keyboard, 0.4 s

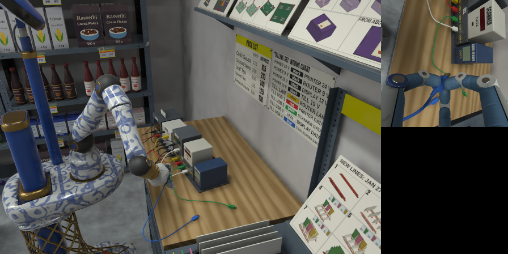R -106 780 1020, 32 72 62, 93 -36 -6, 8, tips 0 -15 133, 7 4 130, -11 7 133. Base. Camera 1790, -1 46 89, 100 2 0

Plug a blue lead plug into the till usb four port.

> a6 f13 w10 q2 x8 thumb 0 -1 1 index 1 0 1 middle -2 2 2
